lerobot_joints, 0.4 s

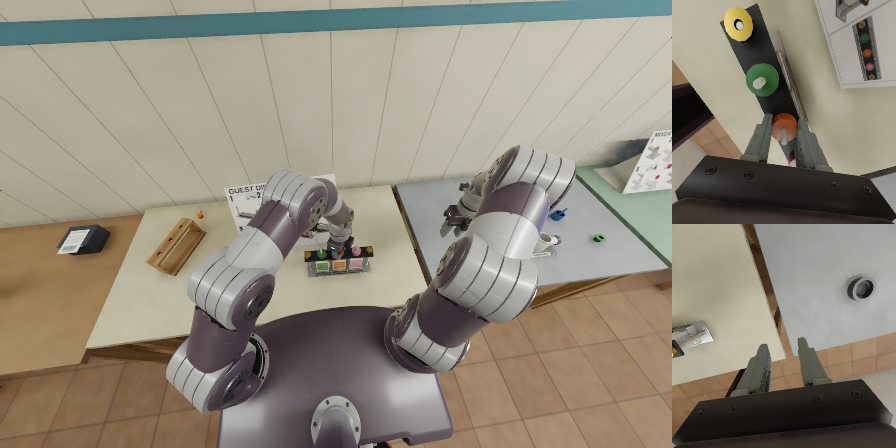R joints 41 18 42 79 0 41 145, 368 -456 1068, 0 1 -100, -10 -99 -1, 38. L joints -39 42 24 86 0 28 -85, 392 -76 980, 0 1 -100, 83 -56 0, 32. Torso joints 853. Base. Camera 14 -13 1718, 56 -8 -82, -14 -99 0
{"right_j1.pos": 41.0, "right_j2.pos": 17.8, "right_j3.pos": 42.3, "right_j4.pos": 79.4, "right_j5.pos": 0.3, "right_j6.pos": 40.7, "right_j7.pos": 144.8, "right_grip.pos": 41, "left_j1.pos": -38.6, "left_j2.pos": 41.9, "left_j3.pos": 24.1, "left_j4.pos": 86.2, "left_j5.pos": -0.5, "left_j6.pos": 27.9, "left_j7.pos": -85.3, "left_grip.pos": 34, "t1.pos": 853.0, "forward.pos": 0.0, "left.pos": 0.0, "turn_left.pos": 0.0}

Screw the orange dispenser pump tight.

{"right_j1.pos": 41.0, "right_j2.pos": 17.8, "right_j3.pos": 42.3, "right_j4.pos": 79.3, "right_j5.pos": 0.3, "right_j6.pos": 40.7, "right_j7.pos": 144.8, "right_grip.pos": 41, "left_j1.pos": -38.6, "left_j2.pos": 41.7, "left_j3.pos": 24.5, "left_j4.pos": 86.1, "left_j5.pos": -0.6, "left_j6.pos": 27.5, "left_j7.pos": -139.1, "left_grip.pos": 0, "t1.pos": 852.9, "forward.pos": 0.0, "left.pos": 0.1, "turn_left.pos": 0.0}
